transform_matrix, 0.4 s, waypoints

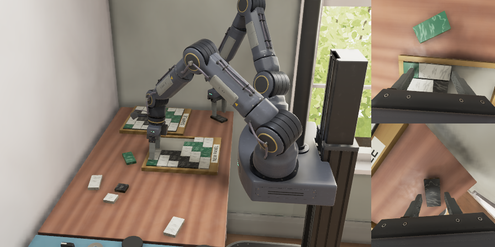R 275 -446 41, 0 0 -100, -67 -74 0, 52. L 508 -55 41, 8 6 -99, -2 -100 -7, 87. Base. Camera 189 1340 864, 12 -89 -44, -99 -13 -2
right matrix: 0.745 -0.668 0.002 0.275 -0.668 -0.745 -0.002 -0.446 0.003 0.001 -1.000 0.041; gripper: 0.052
left matrix: 0.996 -0.018 0.083 0.508 -0.023 -0.998 0.064 -0.055 0.082 -0.066 -0.994 0.041; gripper: 0.087
base: 0.000 0.000 0.000

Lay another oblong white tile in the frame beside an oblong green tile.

left matrix: 0.876 -0.479 0.053 0.571 -0.481 -0.876 0.041 0.011 0.027 -0.061 -0.998 0.059; gripper: 0.052
